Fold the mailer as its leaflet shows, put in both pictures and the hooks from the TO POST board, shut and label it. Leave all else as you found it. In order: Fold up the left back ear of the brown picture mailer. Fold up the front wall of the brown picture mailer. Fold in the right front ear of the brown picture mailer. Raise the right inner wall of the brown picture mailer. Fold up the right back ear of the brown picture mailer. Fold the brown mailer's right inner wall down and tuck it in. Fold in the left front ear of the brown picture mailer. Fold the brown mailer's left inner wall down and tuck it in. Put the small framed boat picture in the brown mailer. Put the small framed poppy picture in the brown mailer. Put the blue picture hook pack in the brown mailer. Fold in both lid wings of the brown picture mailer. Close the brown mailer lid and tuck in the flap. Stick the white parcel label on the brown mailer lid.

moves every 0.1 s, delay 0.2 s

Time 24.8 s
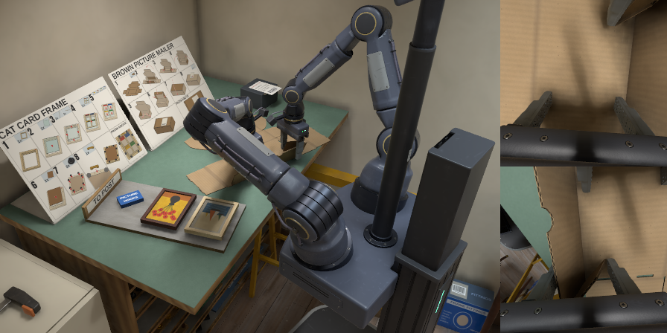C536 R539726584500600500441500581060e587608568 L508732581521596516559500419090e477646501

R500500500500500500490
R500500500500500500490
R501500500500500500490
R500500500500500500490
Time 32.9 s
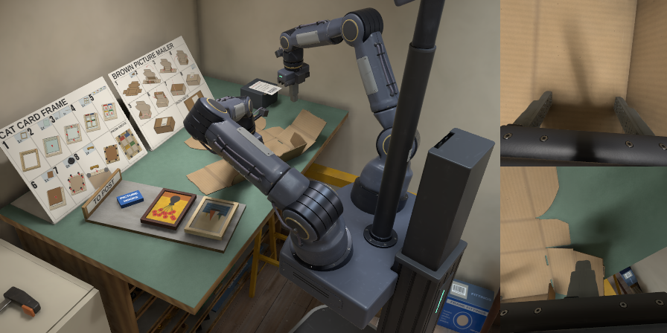C536 R541704635510599506580488559000e577615572 L507732581521596516559500419090e477646501

R500550500501500500500
R500544499
R500534499
R500523499
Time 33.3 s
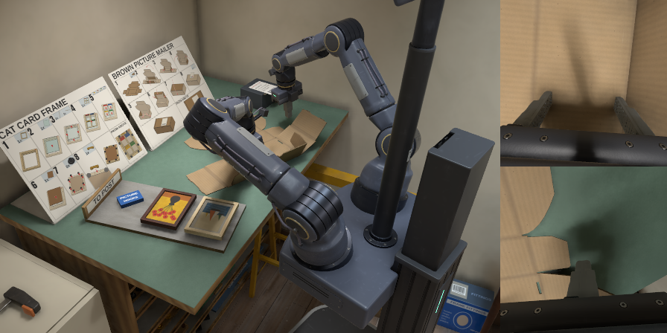C536 R540724636512599508580486559000e569623577 L507732581521596516559500419090e477646501

R500515499
R499511499
hold
R500502499
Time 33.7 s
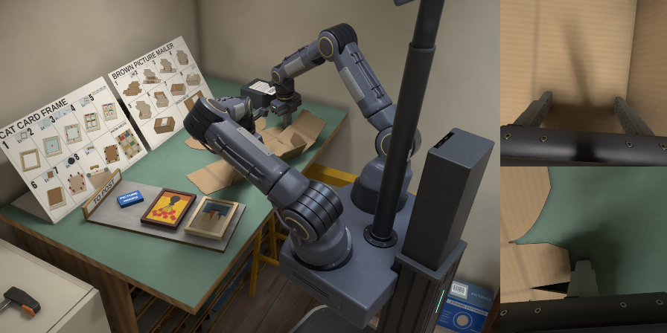C536 R540732636511599508580486558000e567626580 L507732581521596516559500419090e477646501

hold
hold
R497500498
R494500496
R493501495
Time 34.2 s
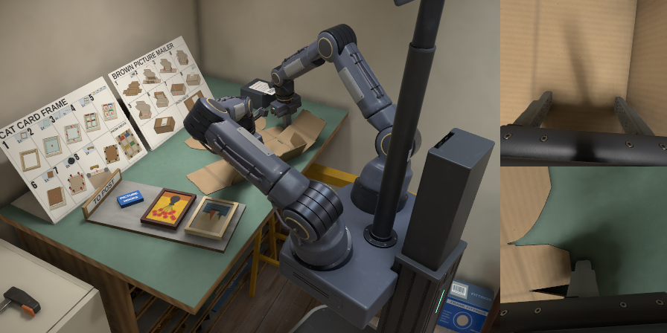C536 R539733636511599508580486558000e567627579 L507732581521596516559500419090e477646501

R495500495
R496498496500500500500
R498496498501500499500
R498492498501500498500
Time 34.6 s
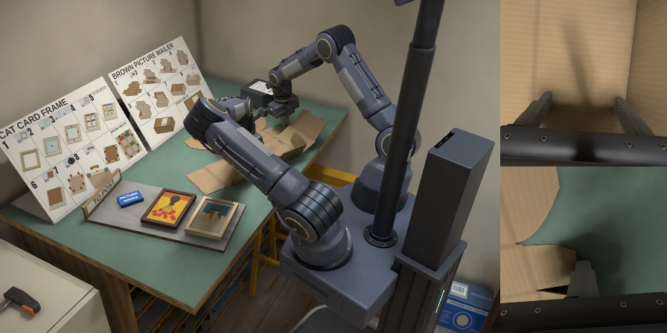C536 R537733635512599508580485558000e565627579 L507732581521597516559500419090e477646501

R497489497501500498500
R496485496
R493482494
R490480492
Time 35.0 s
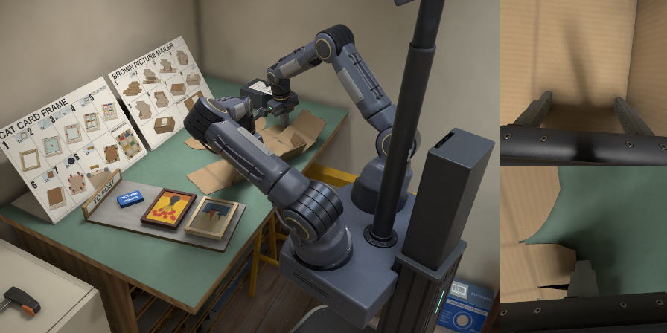C536 R537728635515598510580482558000e565625576 L507732581521597516559500419090e477646501

R487479490
R483482487499500502500
R480487484498500503500
R477494482497499505500
